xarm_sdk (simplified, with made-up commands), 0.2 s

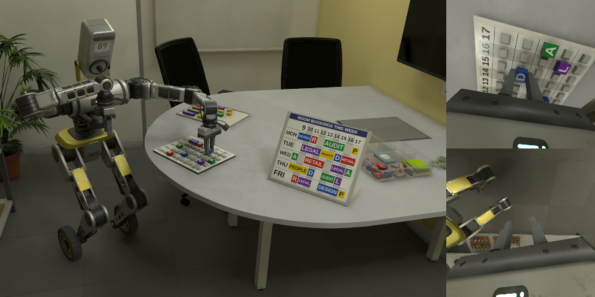R 329 -98 172, 0 0 -100, 97 -25 0, 35. L 542 293 43, 1 0 -100, 8 -100 0, 23. Base. Camera 1829 -867 896, -64 63 -44, 68 73 4
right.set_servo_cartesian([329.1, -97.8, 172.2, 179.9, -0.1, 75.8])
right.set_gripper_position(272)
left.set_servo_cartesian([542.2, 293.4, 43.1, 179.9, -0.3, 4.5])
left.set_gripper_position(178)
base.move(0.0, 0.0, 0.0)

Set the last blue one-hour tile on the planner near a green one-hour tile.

right.set_servo_cartesian([328.9, -98.0, 172.3, 179.9, -0.1, 75.8])
left.set_servo_cartesian([542.3, 293.3, 30.1, 180.3, 0.0, 4.5])
left.set_gripper_position(0)
base.move(-0.2, 0.0, 0.0)
